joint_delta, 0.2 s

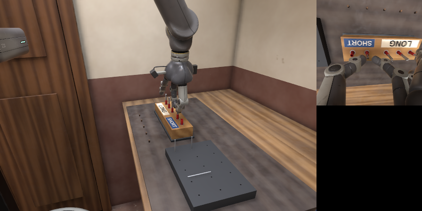R joints 13 55 16 95 -21 37 -92, 637 24 116, 1 12 -99, 3 99 12, 12, tips 0 -19 176, 30 113 166, 0 16 178, -30 115 165. Torso joints 924. Camera 399 -584 397, 24 89 -40, 96 -27 -3

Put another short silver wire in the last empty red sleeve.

R516480505515499508488501t500500500i500510491m500500500r500505496
